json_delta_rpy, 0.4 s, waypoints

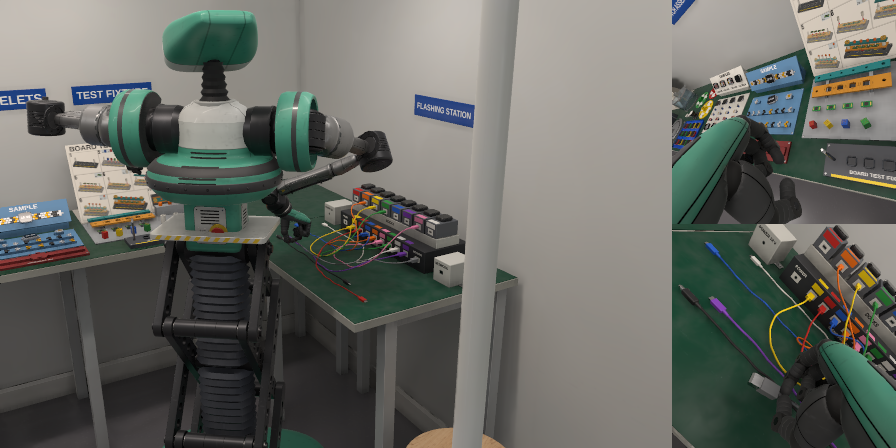R 360 -122 47, 1 0 -100, 78 -62 1, 0, tips 17 39 106, 19 53 108, 6 44 69, -10 41 61, -22 40 55. L 375 361 247, -1 1 -100, -25 -97 0, 8, tips 18 -31 107, 18 -64 108, 6 -44 75, -10 -40 66, -21 -39 59. Base. Camera -1523 -482 763, 94 11 -32, 12 -99 0

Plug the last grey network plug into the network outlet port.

{"right": {"position": {"x": -35.0, "y": -63.5, "z": 17.8}, "rotation": {"roll": 0.2, "pitch": -0.8, "yaw": -18.9}, "thumb": {"thumb_x": 1.1, "thumb_y": 7.5, "thumb_z": -3.8}, "index": {"index_x": 1.4, "index_y": -7.6, "index_z": -4.5}, "middle": {"middle_x": 0.5, "middle_y": 0.1, "middle_z": 0.1}, "ring": {"ring_x": -0.1, "ring_y": -0.1, "ring_z": -0.8}, "little": {"little_x": 0.4, "little_y": 0.0, "little_z": -0.4}}, "left": {"position": {"x": -0.1, "y": -0.3, "z": 0.1}, "thumb": {"thumb_x": 0.0, "thumb_y": 0.1, "thumb_z": 0.0}, "index": {"index_x": 0.0, "index_y": 0.3, "index_z": 0.0}, "middle": {"middle_x": 0.0, "middle_y": -0.2, "middle_z": 0.1}, "ring": {"ring_x": -0.1, "ring_y": 0.0, "ring_z": -0.4}, "little": {"little_x": -0.4, "little_y": 0.1, "little_z": -0.1}}}
